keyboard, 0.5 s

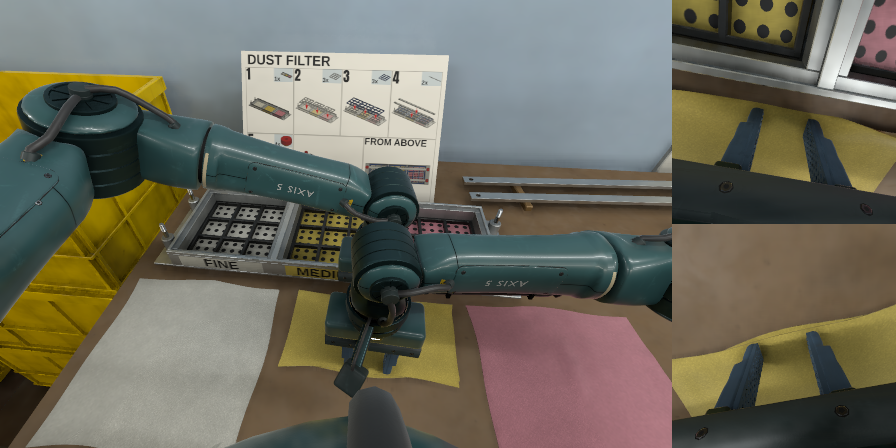R 44 448 203, -1 100 -1, -99 -1 15, 43. L 61 449 297, 0 100 -1, 99 0 -16, 40. Base. Head 6 43. Camera 463, 0 68 73, 100 0 0

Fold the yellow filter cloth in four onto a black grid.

R> f4 x1 L> f4 x1
